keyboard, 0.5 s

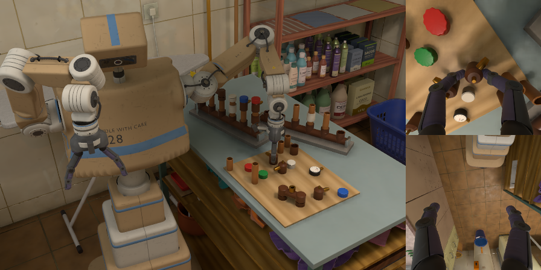R -305 710 932, 0 100 0, 94 0 35, 126, tips 0 -74 146, 0 74 147. L 237 990 1400, 0 100 0, 18 0 98, 28, tips 0 23 145, 0 -21 146. Base. Camera 1826, -2 53 85, 100 4 0

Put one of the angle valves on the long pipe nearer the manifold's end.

L> d4 r18 w2 e1 x17 thumb 0 -23 -18 index 0 27 -30
